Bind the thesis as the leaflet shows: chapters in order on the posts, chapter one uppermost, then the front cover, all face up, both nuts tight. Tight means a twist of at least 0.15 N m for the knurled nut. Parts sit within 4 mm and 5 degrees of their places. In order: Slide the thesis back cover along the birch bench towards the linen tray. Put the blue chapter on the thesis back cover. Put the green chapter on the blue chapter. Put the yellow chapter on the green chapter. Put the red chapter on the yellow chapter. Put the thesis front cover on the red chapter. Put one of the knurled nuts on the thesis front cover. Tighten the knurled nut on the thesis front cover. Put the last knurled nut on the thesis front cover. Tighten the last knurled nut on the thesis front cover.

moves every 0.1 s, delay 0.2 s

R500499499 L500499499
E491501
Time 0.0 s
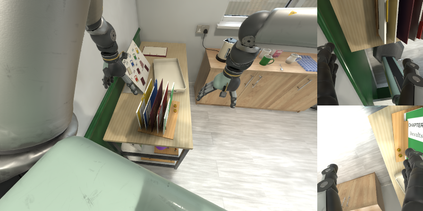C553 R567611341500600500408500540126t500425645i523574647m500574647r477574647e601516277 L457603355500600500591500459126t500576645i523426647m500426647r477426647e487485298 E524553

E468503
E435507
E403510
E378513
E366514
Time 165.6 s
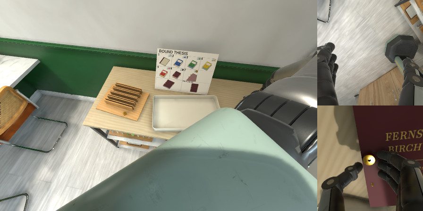C558 R656683361500600500553500415029t500476645i523522647m500523647r477522647e621554319 L334608229500600500585500552126t500576645i523426647m500426647r477426647e398493245 E468558

R504503497500445500500
R504502498501450500500
R502501498501469500500
R500499498
hold
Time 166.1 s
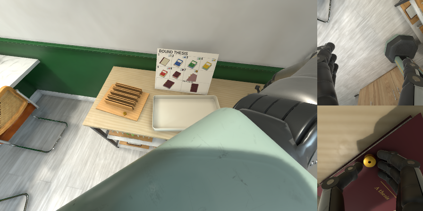C558 R658684360500600500600500495029t500476645i523522647m500523647r477522647e620555319 L334608229500600500585500552126t500576645i523426647m500426647r477426647e398493245 E468558

R499499499500500500500
hold
hold
R500498498500501500500t500501500i500498500m500497500r500498500
R500498498500503500500t500505500i500495500m500494500r500495500
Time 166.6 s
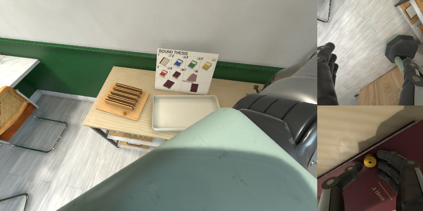C558 R658685360500600500600500499029t500476645i523522647m500522647r477522647e621555319 L334608229500600500585500552126t500576645i523426647m500426647r477426647e398493245 E468558

R499498499500504500500i500495500
R498499499500506500500t500505500i500495500m500494500r500495500
R497499499500515500500t500505500i500495500r500495500
R497499499500526500500t500501500i500499500m500498499r500499500
R496499500500539500500t500505498i500498499m500495498r500498499
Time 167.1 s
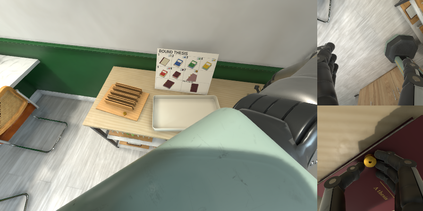C558 R658684360500600500599500486018t500482645i523516647m500517648r477516647e621555319 L334608229500600500585500552126t500576645i523426647m500426647r477426647e398493245 E468558

R496500501500548500500t500510496i500496498m500492497r500496498
R497500502500553500500t500514494i500493497m500490496r500494497
R497499502500553500500t500512495r500495498
R499499503500553500500t500512495i500493498m500489497r500496499
R500499503500553500500
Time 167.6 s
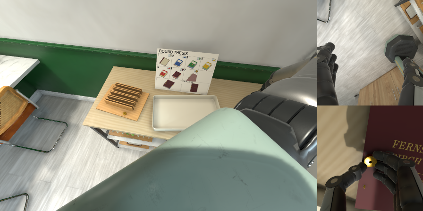C558 R656685361500600500559500419014t500485644i523514646m500516646r477511644e621556319 L334608229500600500585500552126t500576645i523426647m500426647r477426647e398493245 E468558

R500499503500554500500
R501500502500554500500m500488496
R502500502500554500500
R503500501500553500500
R503499500500553500500
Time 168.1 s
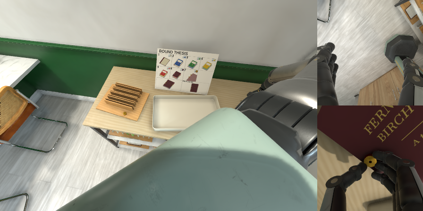C558 R656685363500600500453500412014t500485644i523514646m500516647r477508644e622559317 L334608229500600500585500552126t500576645i523426647m500426647r477426647e398493245 E468558

R504499499500554500500
R504500498500554500500
R504499498500553500500
R504499496500553500500
R504499496500553500500
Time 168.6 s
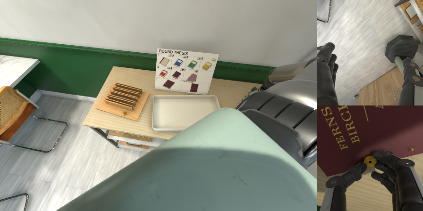C558 R659685364500600500400500494014t500485644i523514646m500516647r477508644e622562317 L334608229500600500585500552126t500576645i523426647m500426647r477426647e398493244 E468558

R503499495500554500500
R502499494500554500500
R502499493499554500500
R501499493499553500500
R500499493500553500500
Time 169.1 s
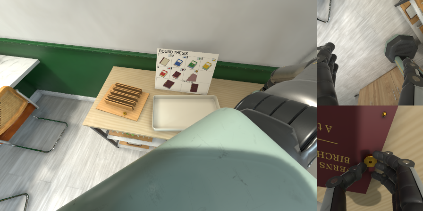C558 R660685363500600501435500576014t500485644i523514646m500516647r477508644e622561316 L334608229500600500585500552126t500576645i523426647m500426647r477426647e398493244 E468558

R499498493500553500500
R498498493500554500500
R497498494500554500500
R496498494500554501500
R496498495500550501500i500492497
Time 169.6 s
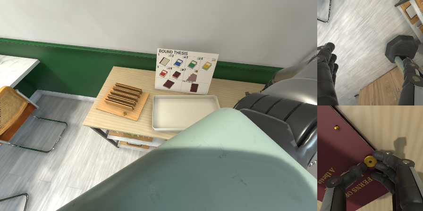C558 R660685361500600501530499595013t500485644i523514646m500516647r477508644e621558318 L334608229500600500585500552126t500576645i523426647m500426647r477426647e398493244 E468558

R497498496500531500500
R498498498500511500500
R499498498
hold
Rt500509497i500494498m500491497
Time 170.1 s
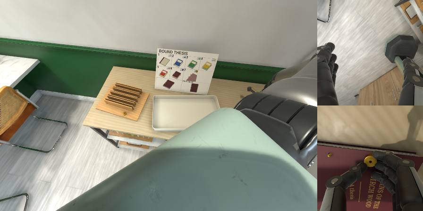C558 R659685360500600501578499562013t500485644i523514646m500516647r477508644e621556318 L334608229500600500585500552126t500576645i523426647m500426647r477426647e398493244 E468558

R499497499500498500500t500503499i500498499m500497499
R499496500500497500500t500499500i500501500m500501500
R499496500500496500500r500501500
R500495501500494500500t500499500r500502500
R500495501500485500500i500501500m500500499
R500496501500474500500t500497500i500503500m500502500r500504501
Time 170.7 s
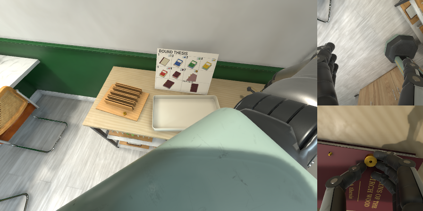C558 R659684360500600500575500566018t500483644i523516647m500519647r477508644e621556318 L334608229500600500585500552126t500576645i523426647m500426647r477426647e398493245 E468558

R500497501500461500500t500494500i500506500m500506500r500509501
R500498501500451500500t500494500m500505500r500510502
R500498501501448500500i500504500m500502500r500508502
R500498501501447500500r500505501
R499498501500446500500t500498501r500503501
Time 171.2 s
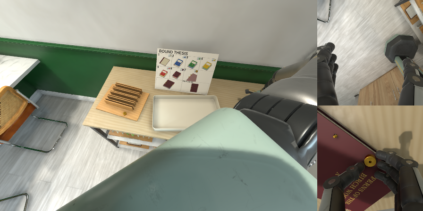C558 R660683361500600500527500596026t500479644i523520646m500522647r477516645e621556319 L334608229500600500585500552126t500576645i523426647m500426647r477426647e398493245 E468558

R499499501500447500500
R498499500500447500500
R498498500500446499500r500501500
R497498500501446499500
R497498499501446500500
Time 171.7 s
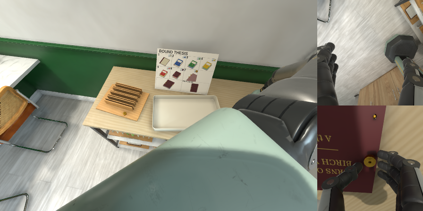C558 R659683363500600500425500567029t500476645i523522647m500523647r477522647e620557319 L334608229500600500585500552126t500576645i523426647m500426647r477426647e398493245 E468558

R497498499500447500500
R497498499500446500500e498498502
R498498498500447500500
R498499497501447500500e498496503
R497499497501446500500e499497502
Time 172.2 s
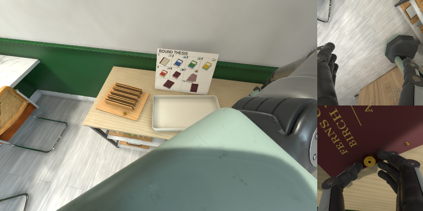C558 R658683363500600500405500470029t500476645i523522647m500522647r477522646e619555321 L334608229500600500585500552126t500576645i523426647m500426647r477426647e398493245 E468558

R497498497500446500500
R499498496500447499500e499496503
R499499496501446499500e500497502
R499499496501447500500e500498501
R501499496500446500500e500501500
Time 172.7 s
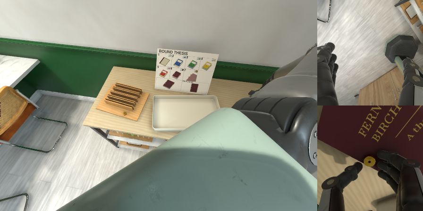C558 R657683362500600500475500403029t500476645i523522647m500522647r477522646e618553322 L334608229500600500585500552126t500576645i523426647m500426647r477426647e398493245 E468558

R501499496500447500500
R501499496500447500500e500499501
R501499498500447500500e503502496
R502501498501447500500
R502502497501446500500e502505498
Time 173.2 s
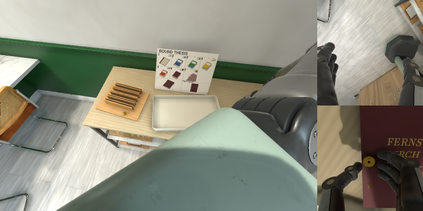C558 R657683361500600500570500428029t500476645i523522647m500522647r477522646e618553322 L334608229500600500585500552126t500576645i523426647m500426647r477426647e398493245 E468558

R502502498500450499500
R500501499500469500500
R500499498500489500500
hold
hold
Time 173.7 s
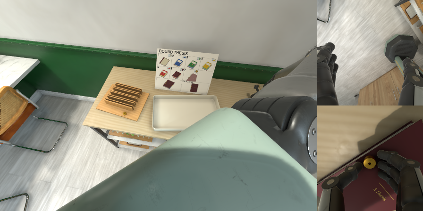C558 R658685360500600500600500498029t500476645i523522647m500522647r477522646e619555322 L334608229500600500585500552126t500576645i523426647m500426647r477426647e398493245 E468558

R499499499500501500500t500502500i500498500m500498500r500499500
R499499499500503500500t500505500i500495500m500494500r500495500
R499498499500504500500t500505500
R499498498500506500500t500505500i500495500m500494500r500495500
R498499499500515500500t500505500i500495500m500499500r500495500
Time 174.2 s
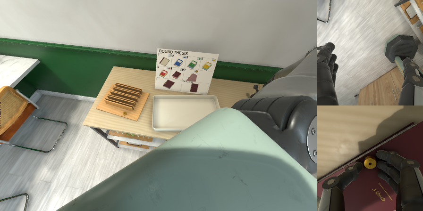C558 R658685361500600500600500497026t500477645i523520647m500520647r477521646e619555322 L334608229500600500585500552126t500576645i523426647m500426647r477426647e398493245 E468558

R497499499500526500500t500502499i500499500m500497499r500499500
R497499499501540500500t500507497i500498499m500494498r500498499
R497500500500552500500t500512495i500496498m500490496r500496498
R497500501500556500500t500515494i500494498m500488496r500494498
R498500501500557500500t500513494
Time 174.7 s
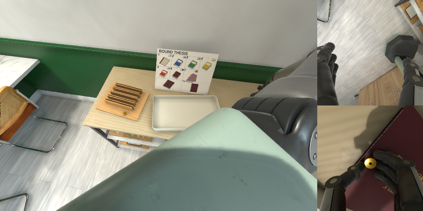C558 R657685361500600500586500449019t500482645i523515646m500519647r477515646e620555320 L334608229500600500585500552126t500576645i523426647m500426647r477426647e398493245 E468558

R500500501500557501500t500513495i500496499m500486496r500496499
R500500500500557501500m500485496
R500500500500557500500
R501500500500557500500t500513495
R501500500500556500500
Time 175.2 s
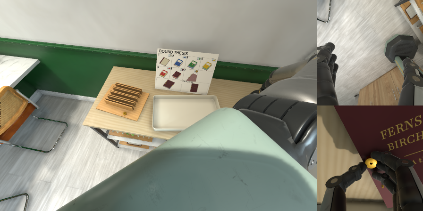C558 R657685363500600500494500400017t500484644i523510645m500519647r477509644e621558318 L334608229500600500585500552126t500576645i523426647m500426647r477426647e398493245 E468558

R501500499500557500500
R502500499500557501500
R502500498500557501500
R502500497500557500500
R502500497500558500500
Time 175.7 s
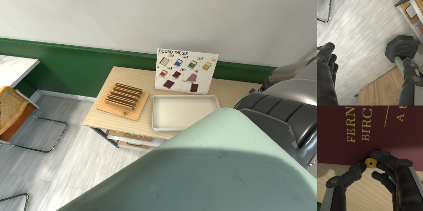C558 R658685363500600500414500449017t500484644i523510645m500519647r477509644e622560317 L334608229500600500585500552126t500576645i523426647m500426647r477426647e398493245 E468558

R501500497500557500500
R501500496500557500500
R501499496500557500500
R500499496500557500500
R500499496500557500500m500484495
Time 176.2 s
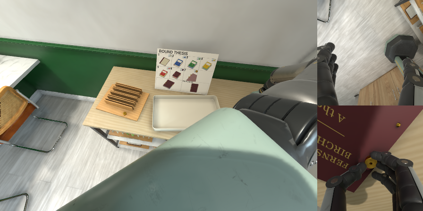C558 R660685363500600500421499561017t500484644i523510645m500519647r477509644e622560317 L334608229500600500585500552126t500576645i523426647m500426647r477426647e398493245 E468558

R499499496500557500500
R499499496500557500500
R499499496500558500500
R497498496500558501500
R497498497500553501500
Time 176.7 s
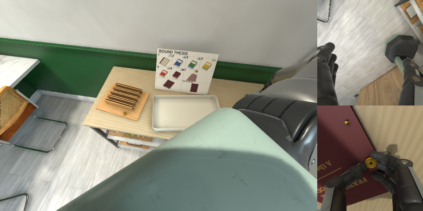C558 R660685361500600501506499600017t500484644i523510645m500519647r477509644e621558318 L334608229500600500585500552126t500576645i523426647m500426647r477426647e398493245 E468558

R498498498500533500500
R499498499500512500500
hold
R500499499
Rt500508497m500488496
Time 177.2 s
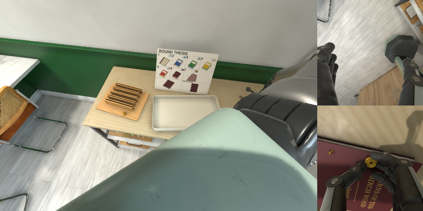C558 R659684360500600500572500570016t500485644i523509644m500519648r477509644e621556319 L334608229500600500585500552126t500576645i523426647m500426647r477426647e398493245 E468558

R500499499500499500500t500503499m500496499
R501498499500498500500t500499500i500501500m500501500
R501498500500496500500r500501500
R501497500500493500500i500502500m500501500r500502500
R501497500500485500500t500500499m500501500
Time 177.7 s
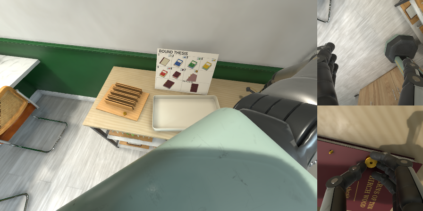C558 R659684360500600500570500572020t500483645i523509644m500520648r477509644e621557318 L334608229500600500585500552126t500576645i523426647m500426647r477426647e398493245 E468558

R501496500501475499500t500498499i500504500m500503499r500504500
R500496500501463499500t500494499i500509501m500505499r500509501
R500497501500454500500t500493500i500509502m500502499r500510502
R500499501500450500500t500496501i500508502r500508502
R500499500500449500500t500498501m500499500
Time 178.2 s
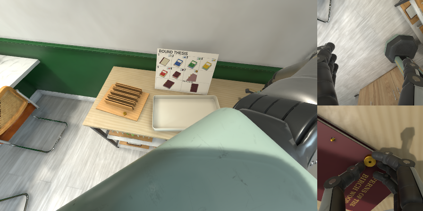C558 R660683361500600501537499593025t500480644i523514645m500523647r477513644e621556319 L334608229500600500585500552126t500576645i523426647m500426647r477426647e398493245 E468558

R499498501500449500500r500503501
R498498501500449500500i500502500m500499500
R498498500501448499500
R497499499501449499500
R497498499500449500500
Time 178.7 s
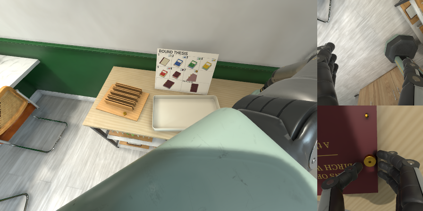C558 R659683363500600500445500584030t500476645i523522646m500523647r477522647e621558318 L334608229500600500585500552126t500576645i523426647m500426647r477426647e398493245 E468558

R497498499500449500500
R497499499500449500500e498499502
R497499498500449500500e500499500
R498500498501449500500
R498501498501449500500e501501499
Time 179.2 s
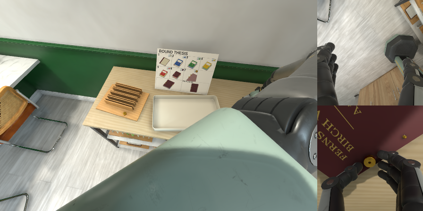C558 R658683363500600500400500501030t500476645i523523646m500523647r477522647e620556320 L334608229500600500585500552126t500576645i523426647m500426647r477426647e398493245 E468558

R498502497500449499500e501504497
R497501498500453499500e502503497
R499500497500470500500
R499499498
hold
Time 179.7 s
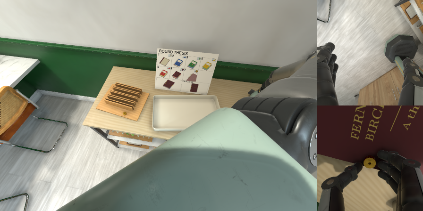C558 R657685363500600500445500417030t500476645i523523646m500523647r477522647e620557319 L334608229500600500585500552126t500576645i523426647m500426647r477426647e398493245 E468558

hold
R500499499500501500500t500502500i500499500m500498500r500498500
R500499500500502500500t500505500i500495500m500495500r500495500
R501499500501504500500t500508500i500492500m500491500
R501499500500507500500t500505500m500495500r500495500
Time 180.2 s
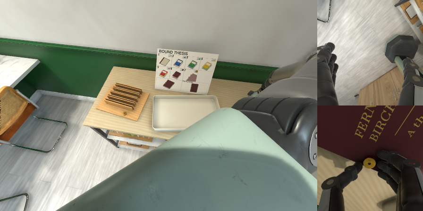C558 R657685363500600500447500415027t500477645i523522646m500522647r477521647e621558318 L334609229500600500585500552126t500576645i523426647m500426647r477426647e398493245 E468558

R501500500500515500500t500505500i500495500m500499500r500495500
R502501500500525500500t500499500i500496500m500500499r500495500e501509494
R502501500500536500500t500505498i500498499m500494498r500498499
R502501500500544500500t500514494i500494497m500488497r500495497
R503501498500547500500t500523489i500490495m500484495r500491495
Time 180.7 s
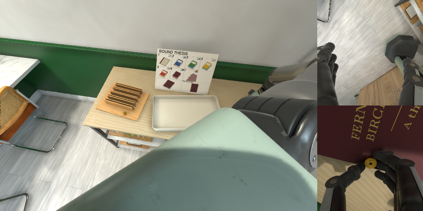C558 R658684364500600500425500434021t500482645i523514646m500520647r477514647e622562316 L334608229500600500585500552126t500576645i523426647m500426647r477426647e398493245 E468558

R503501497500548500500t500523488i500490496m500482494r500490496
R502501496500548500500m500482494
R501501495500548500500t500520490m500481494r500497499
R500501495500548501500m500480493
R499502496500546501500i500495498m500478492
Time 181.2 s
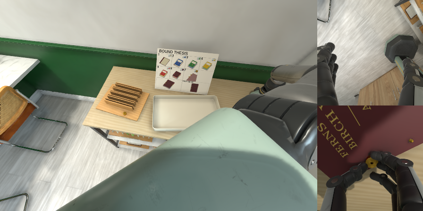C558 R660684364500600500401500516016t500488642i523509644m500521647r477503642e623569312 L334608229500600500585500552126t500576645i523426647m500426647r477426647e398493245 E468558

R498502496500537501500t500516493m500476491
R498504496500527501500t500514493i500498499m500480493
R498504497500518501500
R497504497500511501500
hold
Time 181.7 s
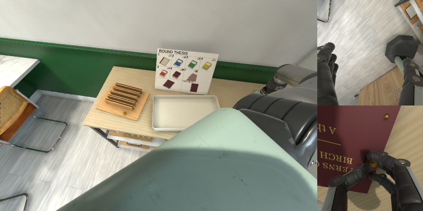C558 R661684363500600500433500574010t500493640i523504642m500521648r477503642e624573310 L334608229500600500585500552126t500576645i523426647m500426647r477426647e398493245 E468558

R497504498500502501500
hold
hold
R497504497500518501500
R497504496500536501500
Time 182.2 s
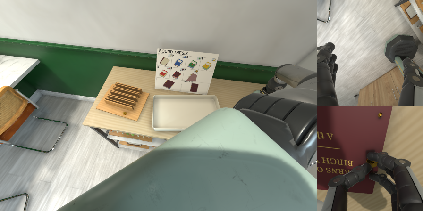C558 R661684363501600500437500578010t500494640i523504642m500522648r477503642e624574310 L334608229500600500585500552126t500576645i523426647m500426647r477426647e398493245 E468558

R496504496500546501500
R496504496501552501500
R495504497501556501500
R495504497500554502500
R496504499501543502500
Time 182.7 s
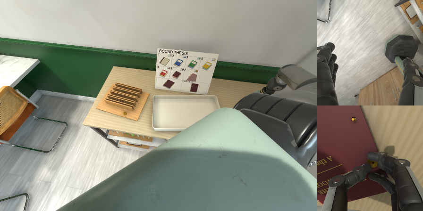C558 R660684361501600500496500600011t500494639i523503642m500522648r477503642e624578307 L334608229500600500585500552126t500576645i523426647m500426647r477426647e398493245 E468558

R497504500501529501500
R498504501501518500500t500511495i500500501m500476492r500499500
R499504501501511500500
R499504501501506501500
Rt500510496i500502501m500477493
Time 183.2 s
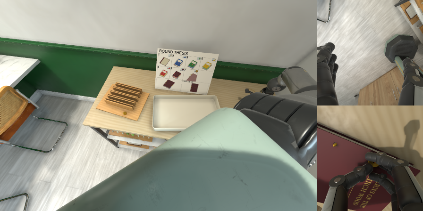C558 R659683360501600500560500580011t500496638i523500641m500524648r477503642e624582304 L334608229500600500585500552126t500576645i523426647m500426647r477426647e398493245 E468558

Rt500508497i500503501m500478493r500501501
Rt500507497i500504501r500502501
R500505502t500505499i500505502m500479494
Rt500504499m500480494r500502501
Rr500502501e497507500
Rt500503499i500505502
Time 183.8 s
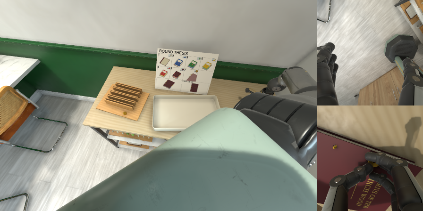C558 R659683360500600500562500578011t500497639i523500642m500525649r477504642e624582305 L334608229500600500585500552126t500576645i523426647m500426647r477426647e399493246 E468558

R500504502t500499501i500509502m500484495r500505501e497508500
Rt500488505i500517504m500492497r500512503
R501503502t500480506m500498498r500517503
R501502501t500478506i500523506m500500498r500514502
R502502499t500478506i500521505
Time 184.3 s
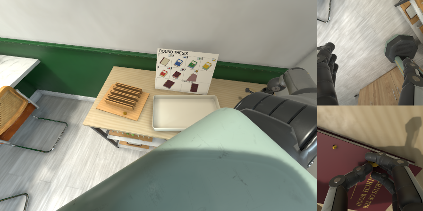C558 R659683361500600500563500578013t500494639i523503641m500524648r477512645e623584305 L334608229500600500585500552126t500576645i523426647m500426647r477426647e398493245 E468558

R502498499500500500500t500489502i500518502
R502492499500497500500t500497501i500505501
R501487499501491500500i500498500
R500482499501479500500t500502500
R498478498500468499500
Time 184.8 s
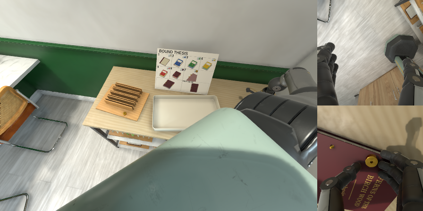C558 R660682360500600500560500580034t500473645i523528647m500524646r477523646e623583303 L334608229500600500585500552126t500576645i523426647m500426647r477426647e398493245 E468558

R487480495500461500500
R472486490500459500500
R455492485501461500500
R442496481501463500500
R436498480500464500500
